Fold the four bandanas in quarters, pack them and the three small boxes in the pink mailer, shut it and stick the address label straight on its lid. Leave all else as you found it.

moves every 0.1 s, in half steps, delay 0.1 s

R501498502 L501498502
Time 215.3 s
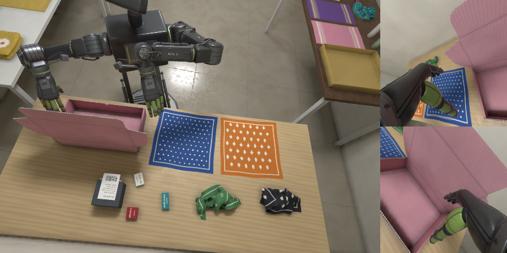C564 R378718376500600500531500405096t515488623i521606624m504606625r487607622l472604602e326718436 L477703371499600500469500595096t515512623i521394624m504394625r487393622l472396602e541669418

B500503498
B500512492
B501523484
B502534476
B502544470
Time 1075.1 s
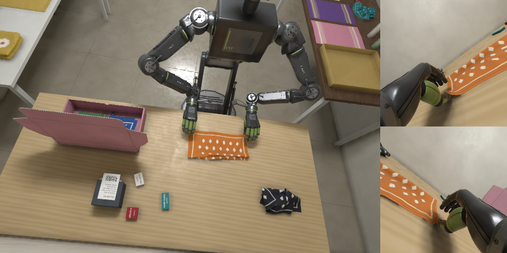C564 R530766368495574433494433426024t515527624i521567625m504566625r487567622l473569609e471705427 L607766361495574433506567574025t515473625i521434625m504433625r488433621l472431609e680715410

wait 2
R493494513 L509494511
R488488523 L516488521
R484480529 L521480525
R484474529503498501500 L523474524502502499500
R487468521512492500500 L524468514511510499500e541456507
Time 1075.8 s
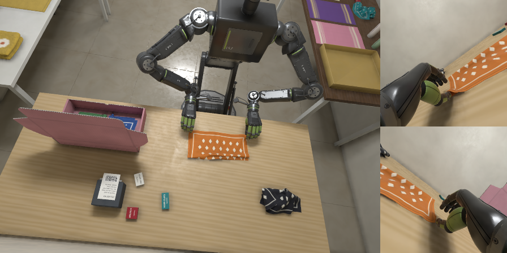C564 R527763373495575434495433426024t515527624i521567625m504566625r487567622l473569609e466702431 L611763365495575434506567574025t515473625i521434625m504433625r488433621l472431609e685713413

R489464513519484501500e456454545 L524462505519516497500e550436507
R490458508522482502500 L522456502522518495500e551430513
R492452507523482501500 L517452502522520495500e547430519
R496446505523480501500 L516448500520520496500e545428523
R497446504521482500500 L513448499520518496500
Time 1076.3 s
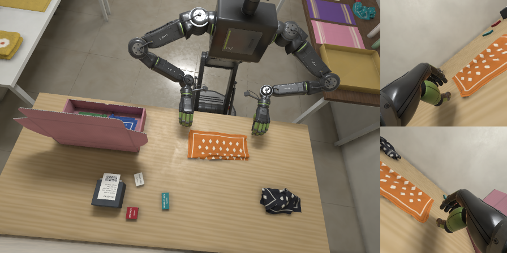C564 R525753376503586448508448415024t515527624i521567625m504567625r487567622l473569609e456687443 L616753367489585449521552583025t515473625i521434625m504433625r488433621l472431609e699694417

R498454501516486500500 L509454500517514497500
R498466501512490500500 L504464500511510499500
R500482500 L503480501504506500500
R500492500
hold
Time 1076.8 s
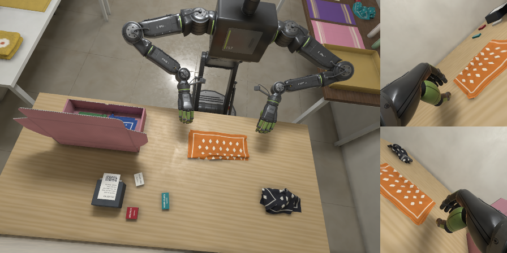C564 R525744377508591458517458411024t515527624i521567625m504567625r487567622l473569609e453680448 L617744367486591460530543585025t515473625i521434625m504433625r488433621l472431609e703686421

hold
R506498499501492502500t500494500i500506500m500506500r500506500l500506500 L493500492501506497500t500505500i500494500m500495501r500494500l500495500
R512498498504484503500t500487500i500513500m500513500r501511500l500512500 L486498483504514495500t500513500i500487500m500487501r500488501l500487500
R518498492505478504500r500511500l500511500 L480498472505524493500m500488500r500488500
R525498491507472508500r500507500l500507500 L475498468505528493500
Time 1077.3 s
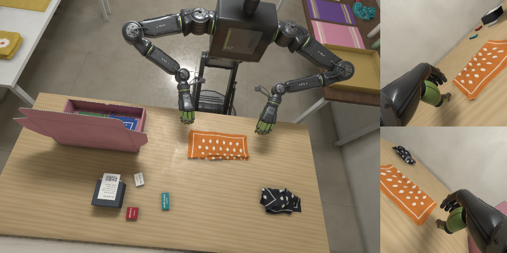C564 R526744376509591460522459412035t515522624i521573626m504572625r487572622l473575610e453680448 L616744365485591462535541584035t515478625i521428626m504428626r488428621l472425609e702685419

R528498489507470508500 L470496466505530493500r500497500
R529498491508470507500 L468496467505532493500
R529496491508470507500r500501500 L467496470505532493500e469460460
R531496490507470508500e513480470 L467496470505530493500
R534498490507468508500e517482465 L466496471505530493500
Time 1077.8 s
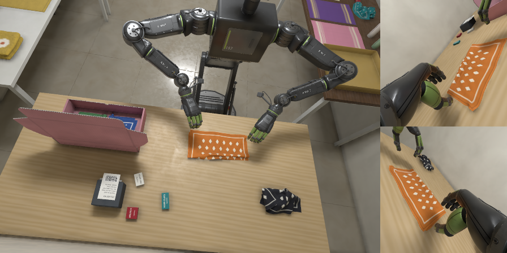C564 R534744373513594469549467419050t515514624i521580625m504579625r487579622l473582610e455674442 L607744356483594472561533572050t515486625i521421625m504420625r488420622l472418609e696677411

R536498491506468506500e522472458 L465498474505530493500
R535494490506470506500e530458451 L465496474505530493500
R538496490507470508500 L465496474504530491500
R538496490507470508500 L463498475504530491500
R538496490505470509500 L461498478504530491500
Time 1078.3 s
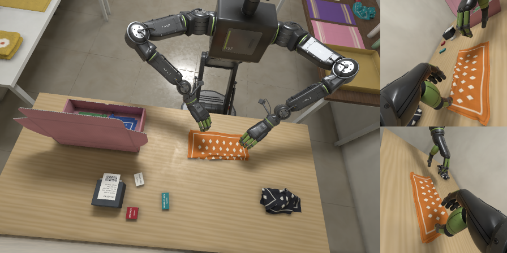C564 R544744371514597479573476436050t515514624i521580625m504579625r487580622l473582610e463665430 L597744348483597482582524552050t515486625i521421625m504420625r488420622l472418609e680661399

R545498491503470510500 L454498480500528488500
R554502490502470512500 L447502479499528487500e397476470
R560508489501470513500 L443510479499530487500e403498474
R562512488500472512500 L441516480500530488500e412516478
R560516489500470512500 L438518484499530489500e420530480
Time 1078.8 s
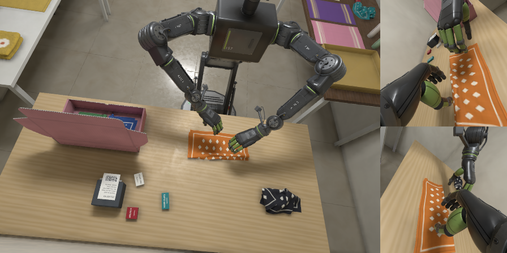C564 R556746368509599486590486459050t515514624i521580625m504579625r487580622l473582610e483650413 L583746342489599487595514527050t515486625i521421625m504420625r488420622l472418609e653651391

R555518492500470512500e584492458 L445520487498528488500e428536485
R547522494501470513500e568508467 L456526490498530488500e436544488
R536528498501472513500 L464530493499528489500e447550491
R520536498500480509500 L477538497498522492500e467558491
R509546500500486504500 L491546500497514495500e486560492
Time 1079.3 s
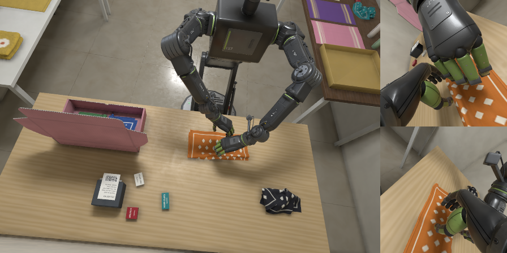C564 R570753365500599488599498488050t515514624i521580625m504579625r487580622l473582610e506650401 L569754338498599488600502497050t515486625i521421625m504420625r488420622l472418609e632664386

R503546501499492503500 L499546503499506498500e494554494
R501536502 L499534503e498542497
R502518503 L499520503e499528498
R501504502 Le500512500
hold
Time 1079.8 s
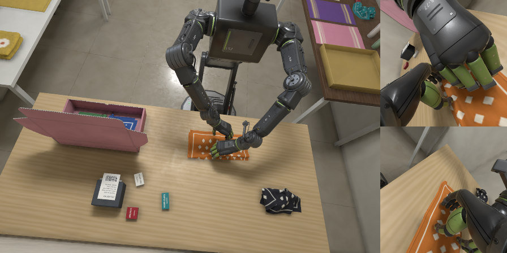C564 R571763365499599488600500493050t515514624i521580625m504579625r487580622l473582610e507657399 L568764338499599488600500492050t515486625i521421625m504420625r488420622l472418609e632672386

L503496501
hold
hold
hold
L502496503
hold
